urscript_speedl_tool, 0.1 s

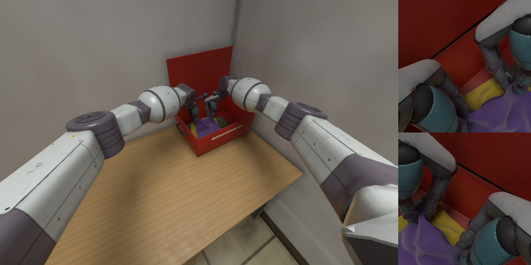R 76 640 793, 1 96 -29, -59 24 77, 2, tips 23 44 154, 29 65 156, 6 67 153. L -22 640 750, 23 95 -19, 20 -24 -95, 0, tips 19 -46 153, 29 -64 155, 6 -68 153. Base. Head -12 45. Camera 1546, 0 71 71, 100 0 0

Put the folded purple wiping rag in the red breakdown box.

speedl(in_tool([-0.003, 0.015, 0.015, -0.13, -0.08, 0.01]), a=5) # right
rq_move(255) # right
set_thumb([-0.006, -0.033, 0.010]) # right
set_index([0.000, 0.000, 0.000]) # right
set_middle([0.000, 0.000, 0.000]) # right
speedl(in_tool([0.003, -0.021, 0.017, 0.12, -0.01, 0.02]), a=5) # left
rq_move(255) # left
set_thumb([-0.005, 0.037, 0.009]) # left
set_index([-0.002, -0.040, 0.012]) # left
set_middle([0.000, 0.000, 0.000]) # left
set_base([0.000, 0.000, 0.00])
set_head([0.00, 0.00])
